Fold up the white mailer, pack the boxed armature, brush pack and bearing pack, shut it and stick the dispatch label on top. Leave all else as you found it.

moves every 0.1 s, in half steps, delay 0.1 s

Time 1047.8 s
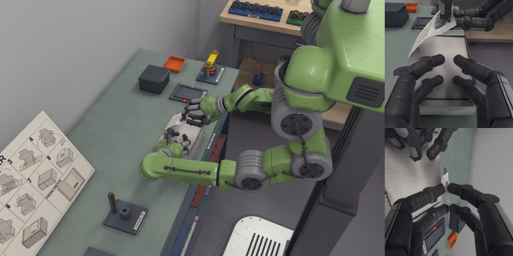C544 R501724494423558525445418518001t518489645i518506645m482507645r482493645e622701499 L494738476531542585594500466012t519514647i518486647m482484647r482514647e549697408

R510524498r499503499 L464484516473500511500
R513524495r499503499 L464486516468500511500
R516526494r499503499 L468488516463500513500m500501500
R519528493r499503499 L475490519459500516500m500501500
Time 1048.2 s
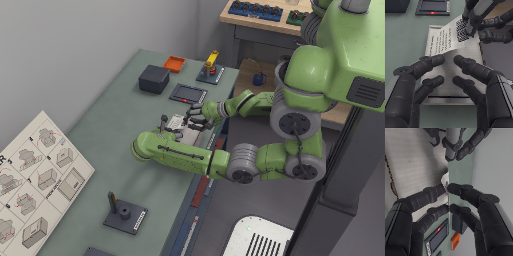C544 R503731493422558525445418518001t518489645i518506645m482507645r482493645e625701501 L485735480527565571594500465012t519514647i518486647m482486647r482514647e542693412

R518528495r499503499 L484492528454500518500
R516526494r499503499 L491496538451500519500
R513522495r499503499 L499498544451500519500
R511516496r499503499 L507498545451500519500
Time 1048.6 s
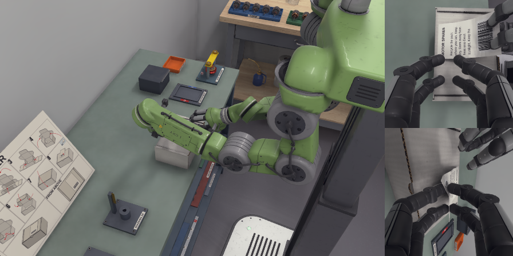C544 R507736492422558525445418518001t518489645i518506645m482507645r482493645e628702502 L482735487517588544594500465012t519514647i518486647m482486647r482514647e538688421

R507512499r499503499 L512502541457498517500
R504506497r499503499 L514506535462498515500
R502502496r499503499 L516510527467500513500
Rr499503499 L515512525472500513500
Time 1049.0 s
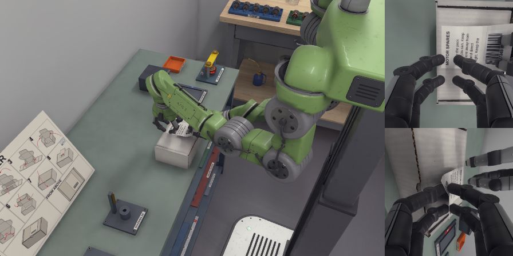C544 R507738492422558525445418518001t518489645i518506645m482507646r482493645e628702503 L484737494506599516594500466012t519514647i518486647m482486647r482514647e537683432

Rr499503499 L517514521475500510500
Rr499503499 L516510518479500508500
Rr499503499 L511506510488500506500
Rr499503499
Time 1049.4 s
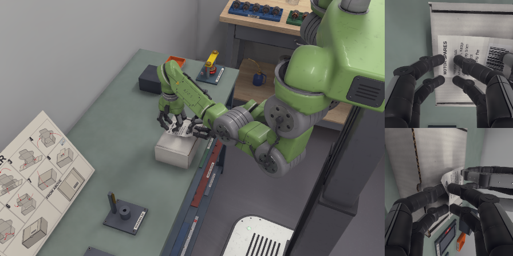C544 R507738492422558525445418518001t518489645i518506645m482507646r482493645e628702503 L487739498500600500594500466012t519514647i518486647m482486647r482514647e537681439

Rr499503499
Rr499503499
Rr499503499
Rr499503499
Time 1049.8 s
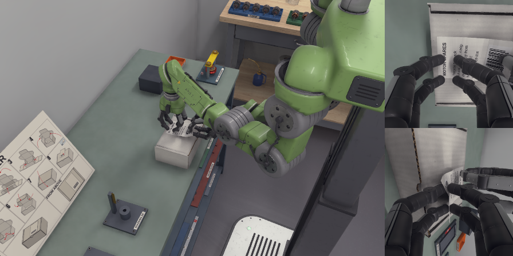C544 R507738492422558525445418518001t518489645i518506645m482507646r482493645e628702503 L487739497500600500594500466012t519514647i518486647m482486647r482514647e537682438

L503504499
L503512499
L503516499
R500500500 L501516498
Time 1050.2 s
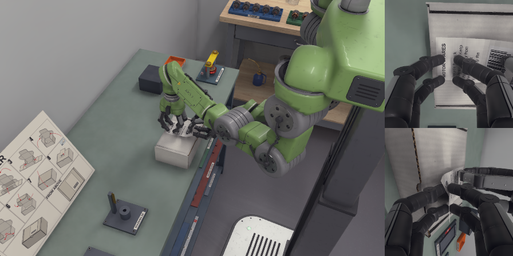C544 R507738492422558525445418518001t518489645i518506645m482507646r482493645e628702503 L487742498500600500594500466012t519514647i518486647m482486647r482514647e537683438

L502514496
L502514496498500499500
L504510497
L504502495r500499500
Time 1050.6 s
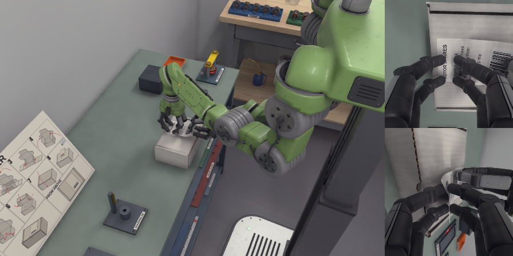C544 R507738492422558525445418518001t518489645i518506645m482507646r482493645e628702502 L487742498499600500594501466010t519514647i518487646m482487646r482514646e537683439

L504494500m500498501
L508488511
L511490519
L514498522m500501500
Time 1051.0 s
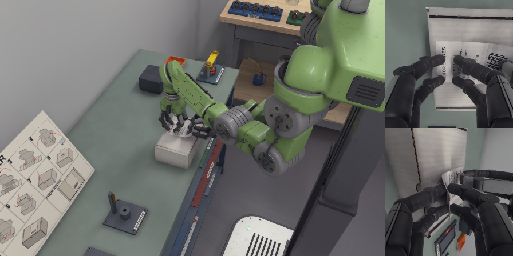C544 R507738492422558525445418518000t518489645i518506645m482507646r482493645e628702502 L488741499500600500594500466012t519514647i518486647m482486647r482513646e537682439

L512508517m500501500
L506514507
L500516500
L502516496m500499500
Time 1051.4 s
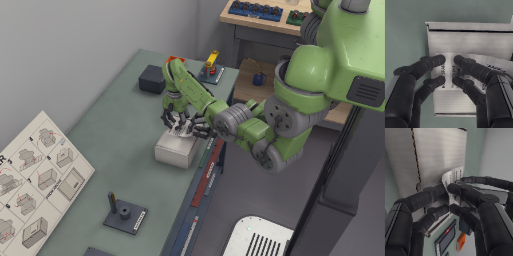C544 R507738492422558525445418518000t518489645i518506645m482507646r482493645e628702502 L489742503499600500594501466010t519514647i518488646m482488646r482513646e537681442

L504516497
Lm500497501
L504516497i500497501
Lr500501501
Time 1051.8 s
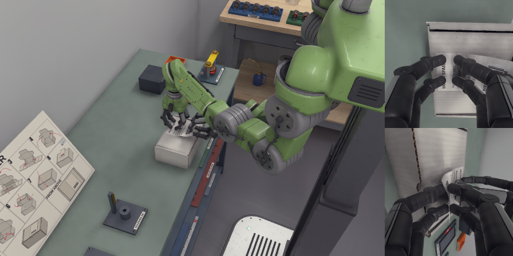C544 R507738492422558525445418518001t518489645i518506645m482507646r482493645e628702502 L489742503499600500594501466010t518514646i518488646m482488646r482513646e537682442

Li500497502m500497502
Rm500499500r500501499 Lt500500501m500496502
Rm500499500r500501500 Li500496502
Rt500499500i500501500m500501500r500499500
Rt500498500i500502500m500502500r500498500 Li500496502
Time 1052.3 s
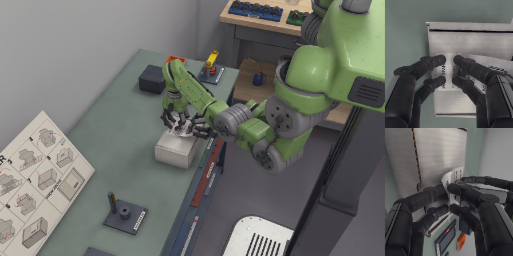C544 R507738492422558525445418518001t518489645i518506645m482507646r482493645e628702502 L489742503499600500594501466010t518513647i518488646m482488646r482513646e537682442

Rt500497500i500503500m500503500r500497500 Lm500495502r500502501
Rt500497500i500504500m500504500r500496500 Li500496502
Rt500492500i500510501m500509500r500490500 Li500495502m500495503
Rt500491501i500510502m500509501r500489501 Lr500503501
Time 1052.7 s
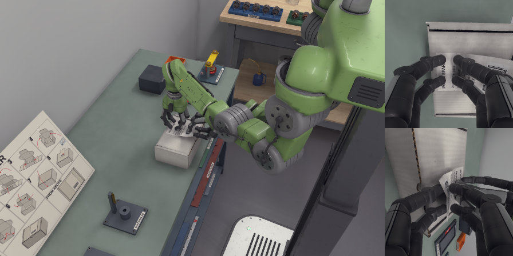C544 R507738492422558525445418518008t518485646i518509645m482511646r482489645e628702502 L489742503499600500594501466010t518513647i518488646m482488646r482513646e537682442

Rt501492501r500489501 Lm500494503
Rt501495501i500504501r500492501 Li500495503
Rt501499500i500502500r500496500 Li500494503
Rt500502499i500496499m500496499r500503499 Lm500493503
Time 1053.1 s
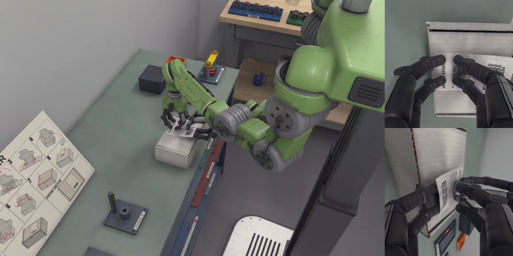C544 R507738492422558525445418518026t519476647i518518647m482518647r482479647e628702502 L489742503499600500594501466010t518513647i518488646m482488646r482514647e537682442

Rt500505499i500494499m500494499r500506499 Lt500500499
Ri500495499 Lm500492503
Ri500497499m500497499r500504499
Rt500501501i500506501m500506501r500498501 Li500493503
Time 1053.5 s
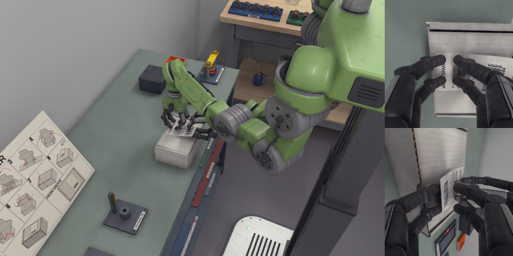C544 R507738492422558525445418518017t519480646i518513646m482513646r482483646e628702502 L489742503499600500594501466010t518513646i518488646m482488646r482514647e537682442

Rm500506501r500496501 Lm500491503
R501500498
R504500497r500497501
R505500498 Li500492503m500490503
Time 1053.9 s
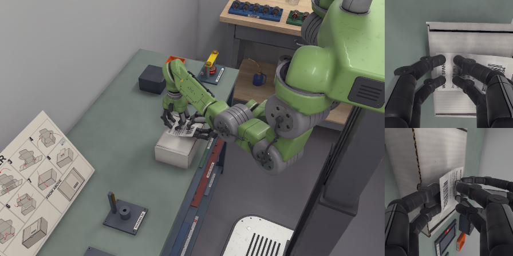C544 R507738492422558525445418518022t519481647i518519646m482519646r482481647e628702503 L489742503499600501594501466010t518513646i518488646m482488646r482514647e537682442

R508500497
R508498497500500500500
Rr500500499
Rr500501499 Li500491503m500490504
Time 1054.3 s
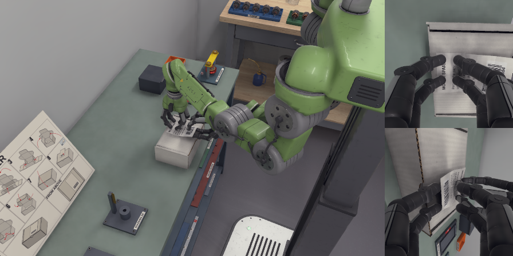C544 R509738491422557525445418518022t519481647i518519647m482519646r482479647e629702503 L489742503499600500594501466010t518513646i518487646m482487646r482514647e537682442

R500502500
Lm500490503
hold
Lr500501500
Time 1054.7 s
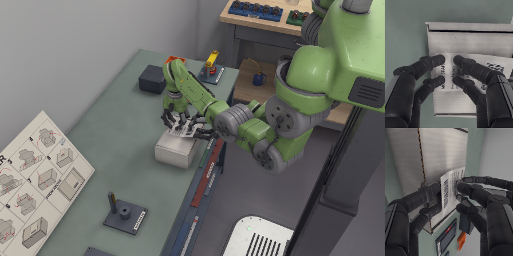C544 R509738491422557525445418518022t519481647i518519647m482519646r482480647e629702503 L490742503499600500594501466011t518513646i518487646m482487646r482514647e537682442

hold
hold
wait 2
Lr500500501
hold
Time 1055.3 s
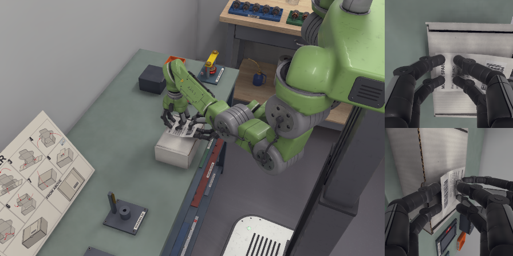C544 R509738491422558525445418518022t519481647i518519647m482519646r482480647e629702503 L490742503499600501594501466011t518513646i518487646m482487646r482514647e537682442

hold
hold
R505500498 L502508496i500492503m500490504
R513500495 L502498496
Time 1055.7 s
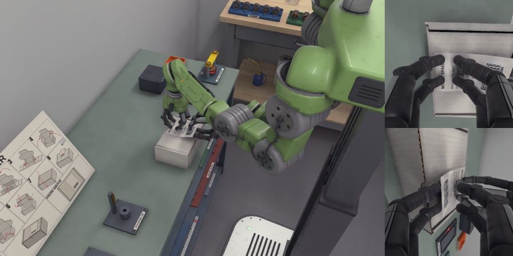C544 R510738491422558525445418518022t519481647i518519647m482519646r482480647e630701504 L490742503499600500594501466012t518513646i518485647m482485647r482514647e537682442

R519498493 L502488496r500500499
R524494491 L507480494i500497501m500495501
R539488496 L520478490i500504499m500503499
R551480509 L534484485t500500501i500507498m500508497
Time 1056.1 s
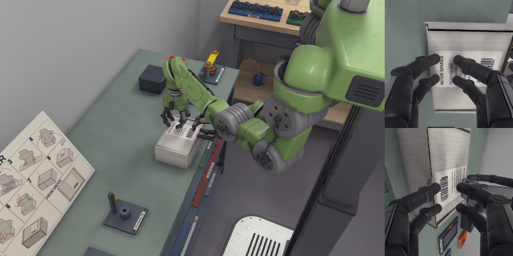C544 R514737490422558525445418518022t519481647i518519647m482519647r482480647e632700506 L491739502500600500594500466018t518513646i518479649m482478650r482514646e538681441

R553472532499496497500 L538496485m500508497
R545468555497492492500 L532506489i500504498
R535468572496490485500 L517516492
R526468581495488482500 L504520495
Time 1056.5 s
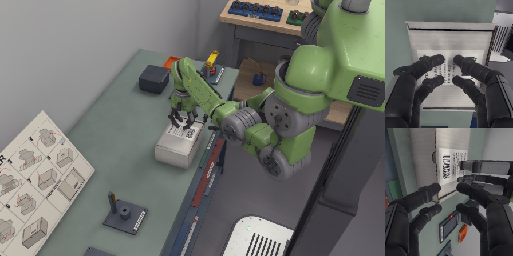C544 R525731502425563520439423517022t519481647i518519647m482519647r482480647e648693502 L498740500500600500594500466011t518513647i518486647m482486647r482514646e542682437

R519468582495486482500 L500520496
R516470578496484480500 L499518497
R513472575497486483500 L501516498
R501500498500500500500 L501500498
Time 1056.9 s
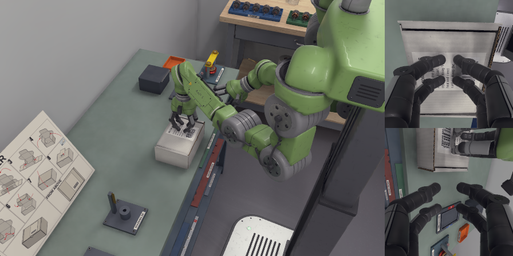C544 R529724519432573510428432512022t519481647i518519647m482519647r482480647e639693478 L498742500500600500594500466010t518514647i518488646m482487646r482514646e543683437

Li500499501
Li500499501m500499501
hold
L501500498
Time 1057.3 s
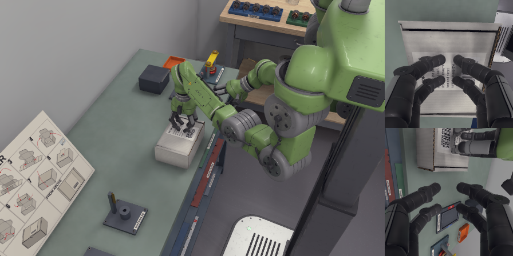C544 R529726515431571512430430514022t519481647i518519647m482519647r482480647e644693481 L498742500500600500594500466010t518513647i518487646m482487647r482514646e543683437

hold
L500496496
L498492490i500499500
L497490483
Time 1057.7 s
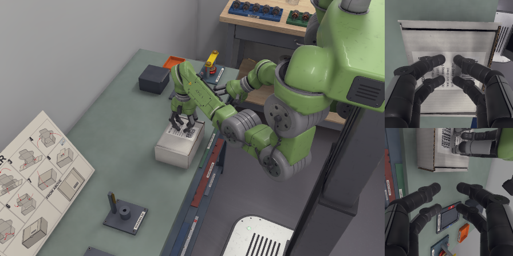C544 R528726515431571512430430514022t519481647i518519647m482519647r482480647e644693481 L498742499500600500594500466011t518513647i518487647m482486647r482514646e543683437

R501498498 L494494475
L497504474
L500512482
L500516491
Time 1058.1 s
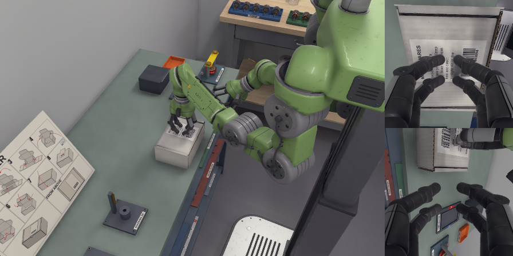C544 R528726515431571512430430514022t519481647i518519647m482519647r482480647e643693481 L497742495500600500594500466011t518513647i518486647m482486647r482514646e543683434

L502514496
L502510496
L502498496
L512490494
